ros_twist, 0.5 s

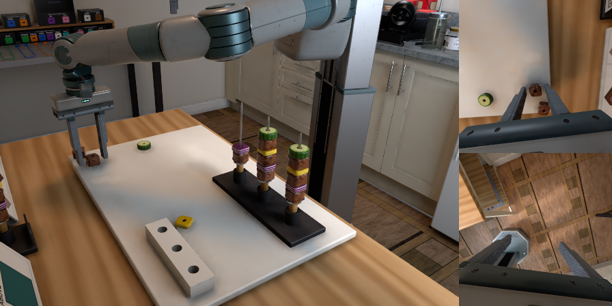R 450 -369 294, 0 0 -100, -14 -99 0, 128. L 733 353 39, 0 0 -100, 91 41 0, 49. Base. Camera 591 1272 496, -20 -87 -46, -98 21 1

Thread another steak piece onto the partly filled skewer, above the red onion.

right_twist: {linear: {x: 0.000, y: 0.000, z: 0.000}, angular: {x: 0.00, y: 0.00, z: 0.00}}
right_gripper: {position: 0.128}
left_twist: {linear: {x: -0.009, y: 0.003, z: 0.025}, angular: {x: 0.00, y: 0.00, z: 0.00}}
left_gripper: {position: 0.027}
cmd_vel: {linear: {x: 0.000, y: 0.000}, angular: {z: 0.000}}
